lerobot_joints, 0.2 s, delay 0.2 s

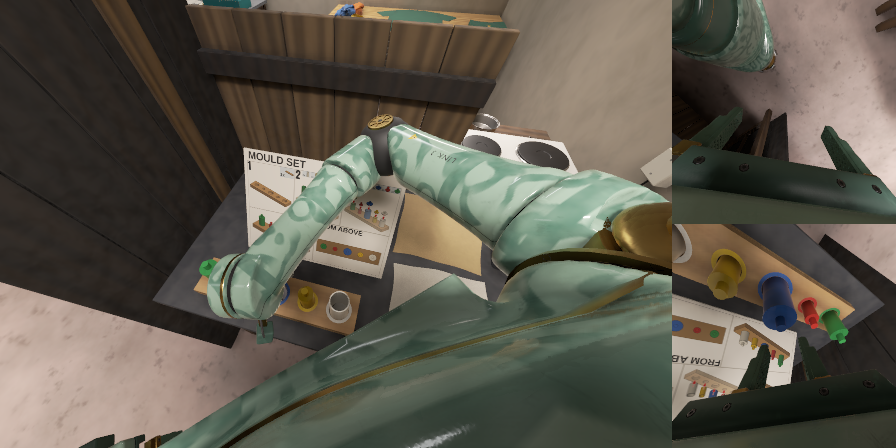R joints 81 7 -104 121 83 -120 157, 354 19 177, 50 1 -86, -1 100 1, 40. L joints -31 6 19 141 145 136 121, 171 327 65, 0 0 -100, 1 100 0, 110. Torso joints 381. Base. Head -28 55. Camera 115 -33 627, 50 -26 -82, -46 -89 0
{"right_j1.pos": 80.8, "right_j2.pos": 6.8, "right_j3.pos": -104.3, "right_j4.pos": 120.8, "right_j5.pos": 83.2, "right_j6.pos": -119.9, "right_j7.pos": 157.0, "right_grip.pos": 37, "left_j1.pos": -31.2, "left_j2.pos": 6.0, "left_j3.pos": 19.0, "left_j4.pos": 141.3, "left_j5.pos": 145.4, "left_j6.pos": 136.4, "left_j7.pos": 120.9, "left_grip.pos": 100, "t1.pos": 381.3, "forward.pos": 0.0, "left.pos": 0.0, "turn_left.pos": 0.0, "pan.pos": -27.7, "tilt.pos": 55.3}

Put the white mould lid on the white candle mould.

{"right_j1.pos": 81.5, "right_j2.pos": 6.6, "right_j3.pos": -104.0, "right_j4.pos": 121.0, "right_j5.pos": 84.4, "right_j6.pos": -120.4, "right_j7.pos": 157.4, "right_grip.pos": 37, "left_j1.pos": -31.2, "left_j2.pos": 6.0, "left_j3.pos": 19.0, "left_j4.pos": 141.3, "left_j5.pos": 145.4, "left_j6.pos": 136.4, "left_j7.pos": 120.9, "left_grip.pos": 100, "t1.pos": 381.2, "forward.pos": 0.1, "left.pos": 0.1, "turn_left.pos": 0.0, "pan.pos": -27.7, "tilt.pos": 55.3}
